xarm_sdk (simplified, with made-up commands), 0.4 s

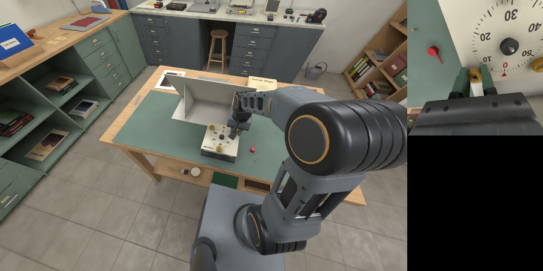R 421 130 103, 1 0 -100, 0 100 0, 25. Camera 9 184 630, 55 14 -83, 25 -97 0
arm.set_servo_cartesian([420.6, 130.0, 103.4, -179.7, 0.3, 180.0])
arm.set_gripper_position(222)

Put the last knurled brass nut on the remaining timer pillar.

arm.set_servo_cartesian([420.6, 130.1, 100.7, -179.7, 0.2, 180.0])
arm.set_gripper_position(194)
